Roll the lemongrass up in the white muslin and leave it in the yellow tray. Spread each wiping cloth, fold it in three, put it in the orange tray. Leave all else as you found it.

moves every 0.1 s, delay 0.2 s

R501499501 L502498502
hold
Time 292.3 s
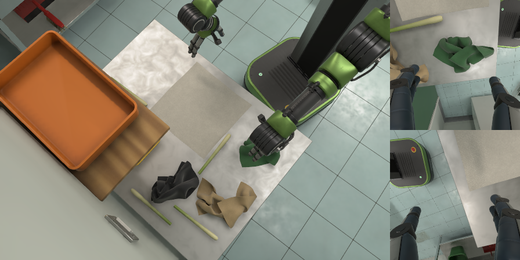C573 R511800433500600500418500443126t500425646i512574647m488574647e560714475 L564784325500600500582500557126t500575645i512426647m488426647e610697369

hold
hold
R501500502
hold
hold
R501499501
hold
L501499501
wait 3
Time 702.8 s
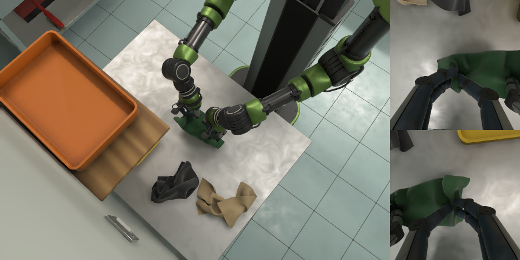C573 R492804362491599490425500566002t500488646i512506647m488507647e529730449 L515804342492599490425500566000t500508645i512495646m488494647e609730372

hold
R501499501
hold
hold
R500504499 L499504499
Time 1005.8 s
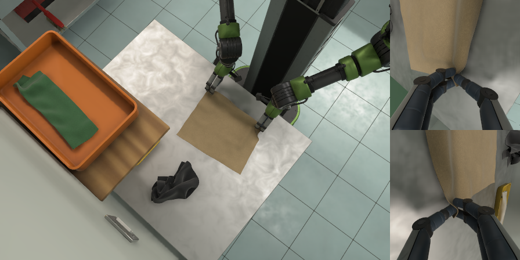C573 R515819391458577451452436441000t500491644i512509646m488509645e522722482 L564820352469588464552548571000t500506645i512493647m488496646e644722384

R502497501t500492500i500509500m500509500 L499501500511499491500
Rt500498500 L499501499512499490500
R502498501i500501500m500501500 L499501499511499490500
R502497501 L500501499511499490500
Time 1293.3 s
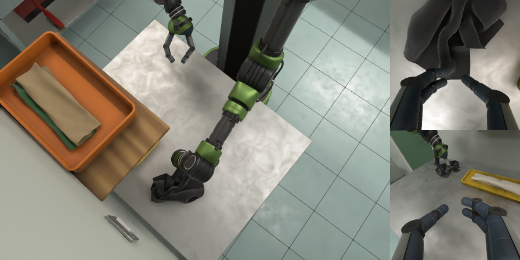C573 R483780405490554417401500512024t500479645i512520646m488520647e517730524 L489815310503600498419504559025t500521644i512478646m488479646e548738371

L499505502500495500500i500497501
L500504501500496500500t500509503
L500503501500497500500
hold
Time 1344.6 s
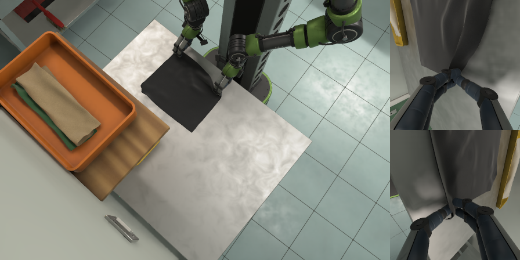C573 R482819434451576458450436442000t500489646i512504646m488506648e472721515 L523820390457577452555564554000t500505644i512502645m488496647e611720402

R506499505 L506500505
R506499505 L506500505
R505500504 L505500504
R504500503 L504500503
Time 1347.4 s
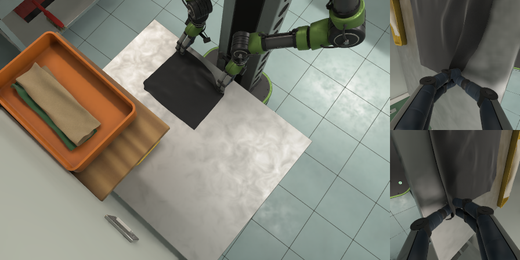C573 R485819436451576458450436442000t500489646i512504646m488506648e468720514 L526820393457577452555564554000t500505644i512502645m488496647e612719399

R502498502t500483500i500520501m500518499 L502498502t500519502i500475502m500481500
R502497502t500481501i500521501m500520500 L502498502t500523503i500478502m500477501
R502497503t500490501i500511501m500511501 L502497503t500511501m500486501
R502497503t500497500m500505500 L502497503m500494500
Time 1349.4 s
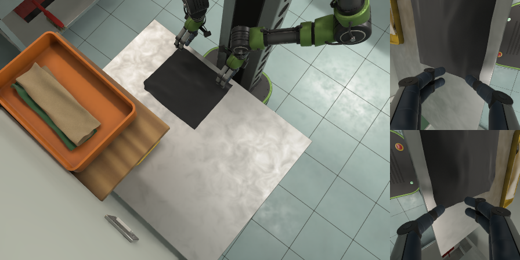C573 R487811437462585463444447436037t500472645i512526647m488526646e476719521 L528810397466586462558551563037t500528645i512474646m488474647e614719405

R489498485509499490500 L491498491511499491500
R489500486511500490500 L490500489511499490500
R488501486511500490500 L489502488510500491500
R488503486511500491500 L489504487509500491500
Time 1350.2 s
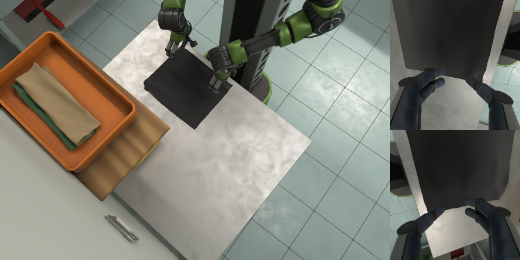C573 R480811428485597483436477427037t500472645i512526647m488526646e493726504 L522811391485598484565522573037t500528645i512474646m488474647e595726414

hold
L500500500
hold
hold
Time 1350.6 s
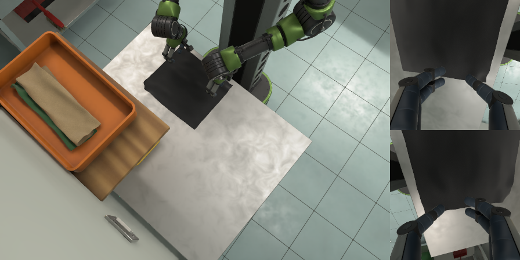C573 R479811426489599487435483426037t500472645i512526647m488526646e493727500 L520812389488598487565517574037t500528645i512474646m488474647e592727414

hold
R499506499501500499500t500498500i500503500m500502500 L500506500501500498500t500502500i500498500m500498500
R499513498503500497500 L499512500503500497500
R498519498506500495500m500502500 L498519499506499495500i500498500m500498500
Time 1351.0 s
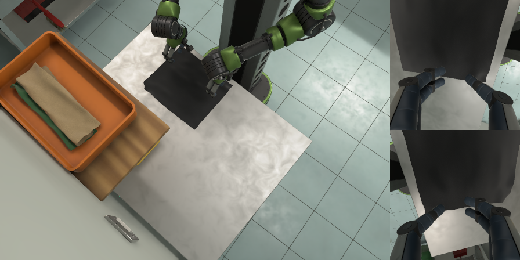C573 R479812426489599488435484426038t500472645i512526647m488526646e493727500 L520812389489599488565517574037t500528645i512474646m488474647e591727414

R498522498507499494500 L498522499507499494500
R498521498506499495500 L499521499507499494500
R499517499505500496500 L500517500505500496500
R500512500504500497500 L500512500503500497500
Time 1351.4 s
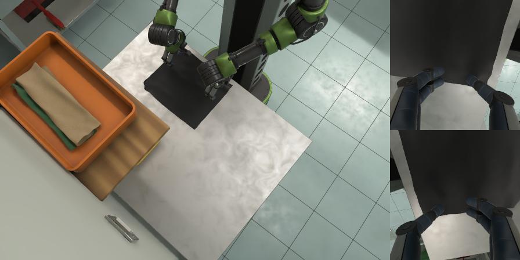C573 R478819426495600494435493425041t500470645i512529647m488528646e492729492 L520819389495600495565507575041t500530645i512472646m488472647e584728411

R501508500 L501508501502500498500
R501504501501500499500 L500504501
L501502501501500499500
hold
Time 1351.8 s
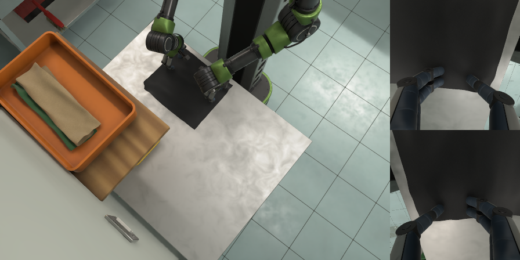C573 R478822426498600498435497424041t500471645i512529647m488528646e491729488 L520822389498600498566503575040t500529645i512472646m488472647e580729410

hold
R500501500500500500500 Lt500501501
Rt500499501
hold
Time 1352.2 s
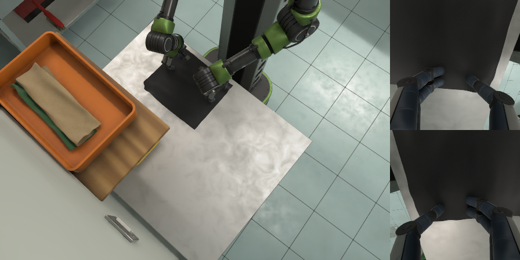C573 R478822426499600498435498424041t500471645i512529647m488528646e491729487 L520822389499600499566502575040t500529645i512472646m488472647e579729410

Rt500504500i500494499m500495500 L500501500t500496500i500505500m500505500
R499501499t500505500i500494500 L499501499t500495500
R498501498t500505500 L498501498m500505500
Rt500505500i500495500m500495500 L498501497t500496500i500505500m500505500
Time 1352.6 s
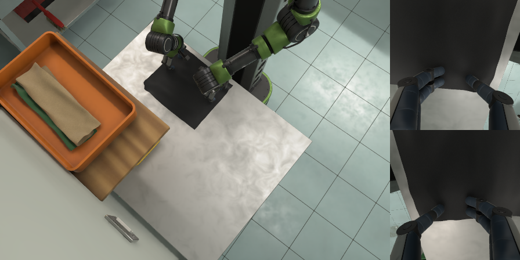C573 R478822426499600499435498424035t500473645i512525647m488525646e490729487 L520822389499600499566501575034t500526645i512475646m488475647e579729409

R498501498t500504500i500495500m500495500 L498501497t500496500i500505500m500505500
R498501498t500504500i500495500 L498501497t500496500m500505500
R498500498t500504500i500495500m500495500 L498501497t500496500i500505500m500505500
R498500498t500504500i500495500m500495500 L498501498t500496500i500505500m500505500
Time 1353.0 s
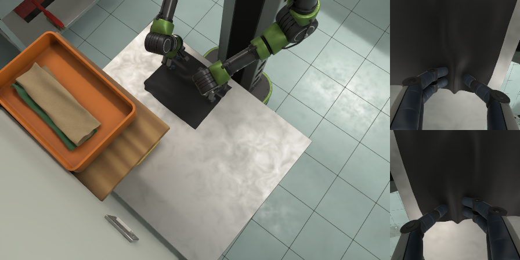C573 R477822425499600498435498424024t500479645i512520647m488520646e490729486 L519822388499600499566502575024t500521645i512480646m488480646e578729409

R498500498t500504501i500495500m500495500 L498501498m500505500
R497500497t500504501i500495500m500495500 L499501498t500497500i500505500m500504500
R498500497t500504500i500495500m500495500 L499501497t500497501i500505500m500504500
R498501497t500505500i500494500m500495500 L498501497t500497501m500504500
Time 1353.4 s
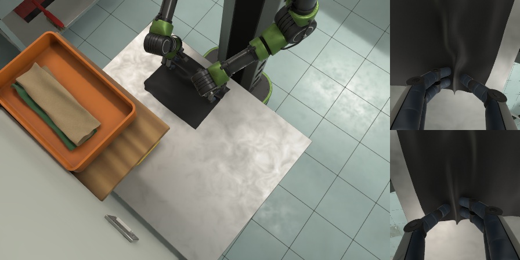C573 R476822424499600498435498424014t500484645i512514647m488515646e490729485 L518822387499600499566502575014t500517645i512485646m488486646e577729409

R498501497t500505500i500494500m500495500 Lt500497500i500505500m500504500
R498501497t500504500i500494500m500495500 L498501498t500496500i500505500m500504500
R498501498t500504500i500494500m500495500 L498501498t500496500i500505500m500504500
R498501498t500505500i500494499m500495500 L498501497i500505500m500504500
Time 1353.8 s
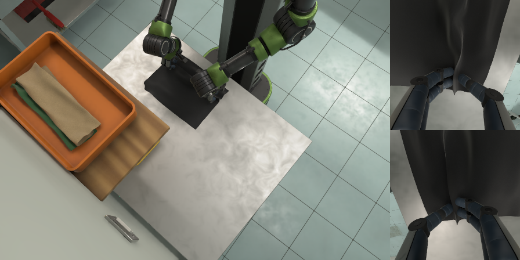C573 R475822423499600498435498424002t500489645i512508647m488509647e490729484 L517822386499600499566502575006t500513645i512491647m488490646e576729408

R498501499i500493499m500494500 Lt500496500i500505500m500505500
Rt500500499i500494499m500494499 Lt500496500i500505500m500505500
Rt500503499i500497499m500497499 Lt500501500i500506500m500505500
Rt500513494i500490495m500491495 L500502500t500500499i500506499m500506499
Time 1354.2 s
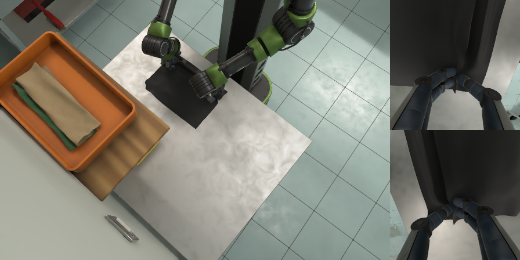C573 R475822422499600498435498424000t500490646i512504648m488506648e489729483 L517822386499600499566502575001t500512646i512494647m488493647e576729408

Rt500522489i500484491m500484491 Lt500493497i500506497m500505497
Rt500527485i500479488m500480489 Lt500482493i500512494m500511494
Ri500480489 Lt500474487i500518490m500517490
Rt500525486 Lt500473486i500520489m500519490
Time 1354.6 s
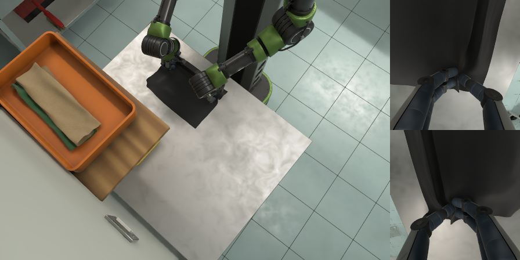C573 R474822422499600498435498424000t500492645i512503647m488504646e489729483 L516822385499600499566502575000t500513646i512496647m488496646e575729408

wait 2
L501501500
R501498501 L501499500499500501500
R501494501499500501500 L501496500
R501490501 L501491501499500501500
R501486502498501502500 L501486501498501502500
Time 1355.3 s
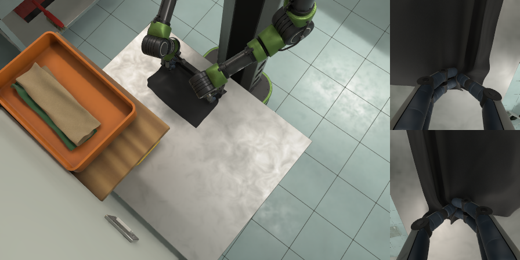C573 R475822422499600498435498424000t500492645i512503647m488504646e490729484 L516822385498600498566502575000t500512645i512496647m488497646e576729408

R501482501497501503500 L500482500496501503500
R500478499495501504500 L499479499495500504500
R497473496492500506500 L497473496492500506500
R494468493490500508500 L494468493490500508500
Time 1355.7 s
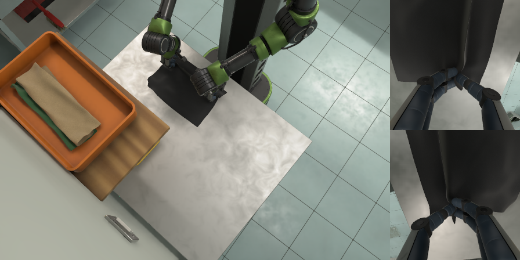C573 R475817422496600495434494425000t500492645i512503647m488504646e491729488 L516817385496600495566506575000t500510645i512496647m488497646e580729410

R491466490490500509500 L492465490490500509500
R490465489490500510500 L490465488490500509500
R489465488490500509500 L490465488490500509500
R490465489490500509500 L490466489490500509500
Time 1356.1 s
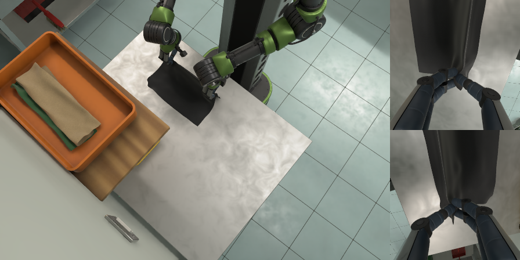C573 R472806419487598485435480427000t500492645i512503647m488504646e493728495 L514806382486598485565520573000t500510645i512496647m488497646e587728413

R490465489490500508500 L491466489490500509500
R491466490491500508500 L492466490490500508500
R492466490491500508500 L492465490490500508500
R492466491491500509500 L492466491491500508500
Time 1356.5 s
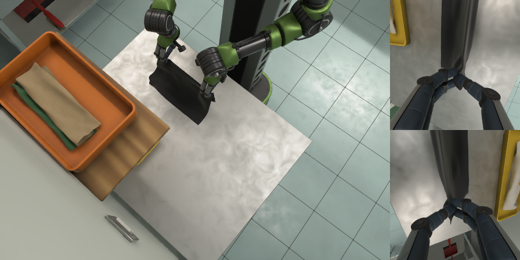C573 R468794415477594473438465430000t500492645i512503647m488504646e494727500 L510794378476594474562535570000t500510645i512496647m488497646e591727414

R492466491491500509500 L492466490491500508500
R492467492491500508500 L492467491491500508500
R493473493492500506500 L494473493492500506500
R495480495494500505500 L496480495494500505500
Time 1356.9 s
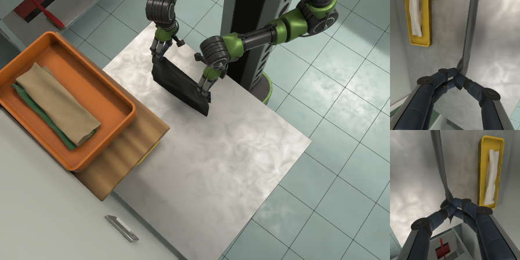C573 R465782411468587464442452434000t500492645i512503647m488504646e494726503 L507782374468587464558549566000t500509645i512496647m488497646e595726415

L498489497
R499495499 L499495499
R500498500
hold
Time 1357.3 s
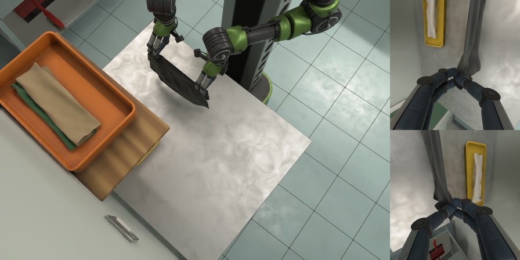C573 R463776409463583458445445438000t500492645i512503647m488504646e494726505 L505776372463583459555556562000t500509645i512496647m488497646e596725415

hold
hold
hold
hold
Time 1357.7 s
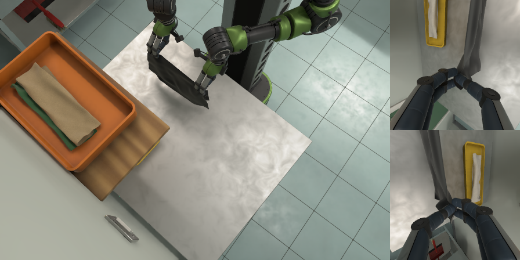C573 R463775409463583458445444438000t500492645i512503647m488504646e494726505 L505776372463583458555556562000t500509645i512496647m488497646e596725415

hold
hold
hold
hold
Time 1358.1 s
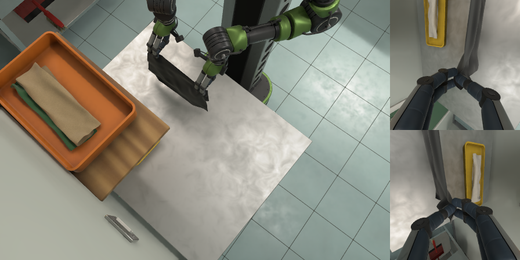C573 R463775409463583458445444438000t500492645i512503647m488504646e494726505 L505776372463583458555556562000t500509645i512496647m488497646e596725415

hold
hold
hold
hold
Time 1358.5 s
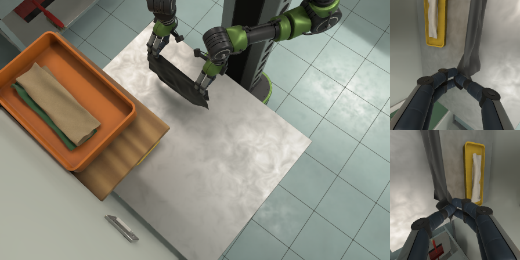C573 R463775409463583458445444438000t500492645i512503647m488504646e494726505 L505776372463583458555556562000t500509645i512496647m488497646e596725415

hold
hold
hold
hold
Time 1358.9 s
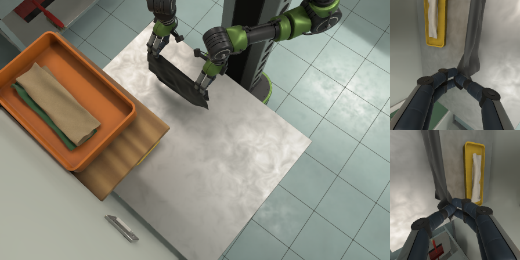C573 R463775409463583458445444438000t500492645i512503647m488504646e494726505 L505776372463583458555556562000t500509645i512496647m488497646e596725415

hold
R499504499 L500504499
R497509498501500499500 L498509497501500499500
R495515495502500498500 L495515494502500498500
R492520492503500497500 L492520491503500497500
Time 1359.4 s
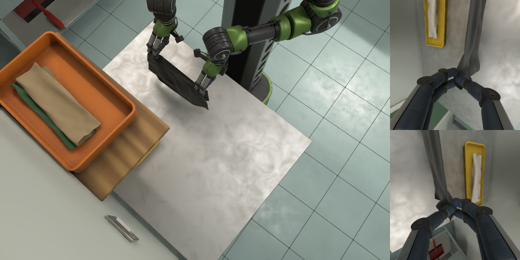C573 R463777408463583458445445437000t500492645i512503647m488504646e494726504 L505777372463583459555555563000t500509645i512496647m488497646e596726415

R489523488503500497500 L489522487503500497500
R487523485503500498500 L487523485503500497500
R485521483503500498500 L485521482503500498500
R484520481503500498500 L484520481503500498500
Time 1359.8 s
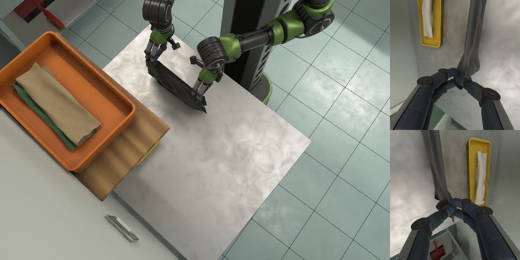C573 R459784405466586461443449436000t500492645i512503647m488504646e494727497 L501784368466586462557551564000t500509645i512496647m488497646e589727414

R482519480502500498500 L483519480502500498500
R482518480502500498500 L483518480502500498500
R484517482 L485517482
R487515485501500499500 L487515485501500499500
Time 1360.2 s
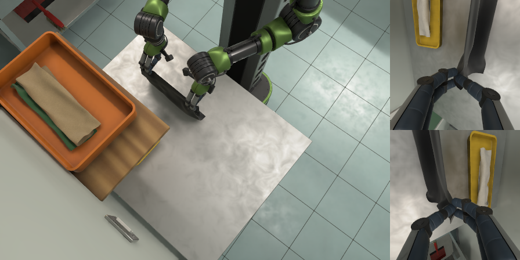C573 R453791398468588464442452434000t500492645i512503647m488504646e491729487 L495791361468588464558548566000t500509645i512496647m488497646e579729410

R489514487 L489514487
R489513488501500500500 L490514488
R489514488 L490514488501500499500
R490514489 L490514488
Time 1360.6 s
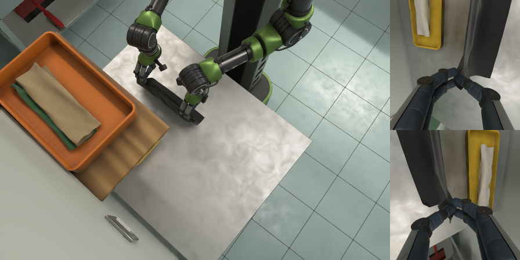C573 R449797393469589465441454434000t500492645i512503647m488504646e488730480 L490797356469588465558547566000t500509645i512496647m488497646e572730406

R492511491500500499500 L491511490
R494508494 L495508493
R497504497 L498504497
hold
